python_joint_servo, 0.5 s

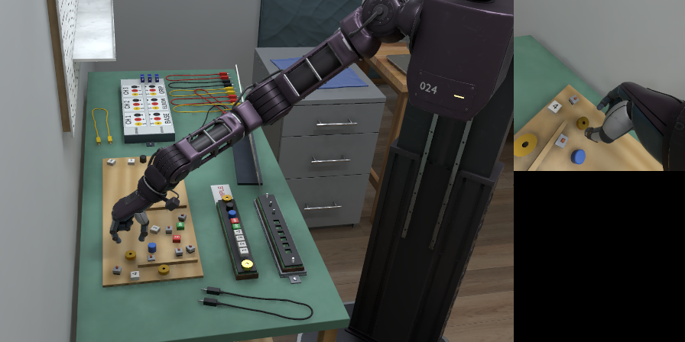R joints 25 39 -14 51 18 -47 42, 515 -491 66, 0 1 -100, 71 -71 -1, 23, tips 13 15 105, 13 63 105, 5 36 63, -9 34 56, -18 33 50. Torso joints 775. Base. Camera 1223 226 896, -73 -42 -54, -54 84 7
arm.servo_j([0.442, 0.676, -0.243, 0.891, 0.315, -0.814, 0.735])
arm.gripper.move(0.023)
arm.move_thumb(0.013, 0.015, 0.105)
arm.move_index(0.013, 0.063, 0.105)
arm.move_middle(0.005, 0.036, 0.063)
arm.move_ring(-0.009, 0.034, 0.056)
arm.move_little(-0.018, 0.033, 0.050)
torso.move(0.775)
base.move(0.000, 0.000, 0.000)

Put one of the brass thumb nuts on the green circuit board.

arm.servo_j([0.473, 0.645, -0.253, 0.794, 0.294, -0.743, 0.722])
arm.move_thumb(0.013, 0.015, 0.104)
arm.move_index(0.012, 0.063, 0.105)
